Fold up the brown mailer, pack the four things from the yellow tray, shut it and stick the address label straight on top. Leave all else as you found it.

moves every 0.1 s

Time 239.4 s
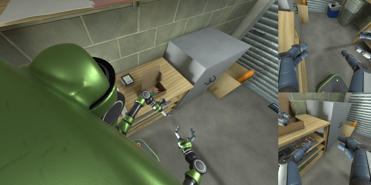C558 R587696289535525590593484468070t500456645i512543647m488543647e523652178 L560690328584554502512485402089t500554645i512448647m488448647e465658270 E546557

R488533495506493493500 L506498484507517483500
R488532495506493494500 L506498485507516483500
R491523496 L504499489505512488500
L503499493
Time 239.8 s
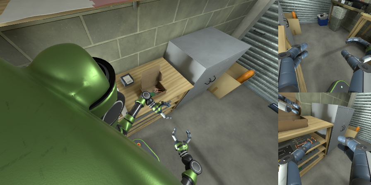C558 R583705288530518594594480474070t500456645i512543647m488543647e524653181 L562689323591540491494492401089t500554645i512448647m488448647e466658273 E546557

R498504499501499499500
hold
L499499499
hold
B501499502
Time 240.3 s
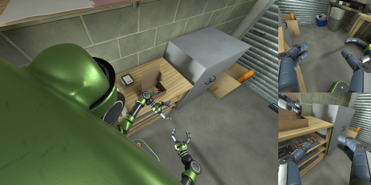C558 R583706288530517594594479474070t500456645i512543647m488543647e525654181 L562689323592539490492492401089t500554645i512448647m488448647e466658273 E546557

B502497507
B505493515
B507488524
B510484532
